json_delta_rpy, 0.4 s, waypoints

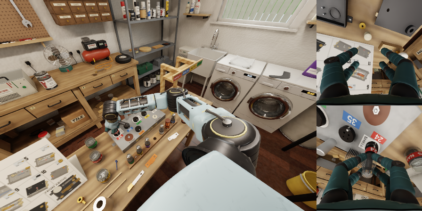R 566 -139 120, 33 4 -94, -50 86 -14, 8, tips 20 -12 130, 19 13 130, -19 13 130, -19 -14 130. L 419 478 131, 27 18 -95, -31 95 9, 50, tips 19 33 131, 19 -33 131, -19 -33 131, -19 33 131. Base. Camera 111 -57 679, 49 -52 -70, -73 -69 0

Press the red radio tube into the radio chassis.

{"right": {"position": {"x": -0.5, "y": -0.3, "z": 18.8}, "rotation": {"roll": 0.0, "pitch": 0.0, "yaw": 0.5}, "grip": 0.14, "thumb": {"thumb_x": 0.4, "thumb_y": -4.6, "thumb_z": 0.3}, "index": {"index_x": 0.0, "index_y": 4.8, "index_z": 0.2}, "middle": {"middle_x": 0.0, "middle_y": 4.8, "middle_z": 0.2}, "ring": {"ring_x": 0.0, "ring_y": -4.8, "ring_z": 0.4}}, "left": {"position": {"x": -0.3, "y": -0.1, "z": 0.0}, "thumb": {"thumb_x": 0.0, "thumb_y": 0.4, "thumb_z": 0.1}, "index": {"index_x": 0.0, "index_y": -0.6, "index_z": 0.2}, "middle": {"middle_x": 0.0, "middle_y": -0.6, "middle_z": 0.2}, "ring": {"ring_x": 0.0, "ring_y": 0.6, "ring_z": 0.2}}, "base": {"forward": -0.1, "left": 0.0, "turn_left": 0.0}}
